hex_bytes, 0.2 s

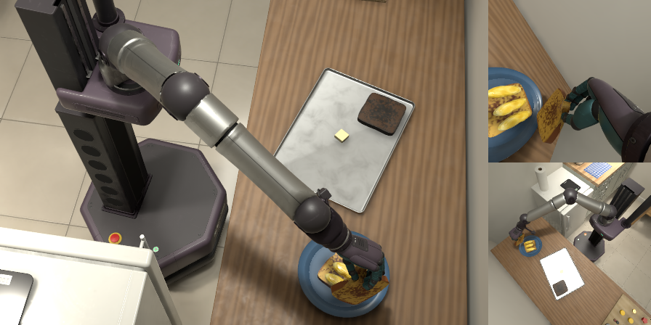R 244 1361 456, 6 93 -37, 100 -8 -3, 12, tips 14 29 124, 22 58 126, 4 54 125, -12 50 122, -28 52 109. Base. Camera 2355, -2 88 48, 100 2 0

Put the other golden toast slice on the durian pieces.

93A7B485A7D47737F7FF5800800800800800800800800800800800800800800800800800800
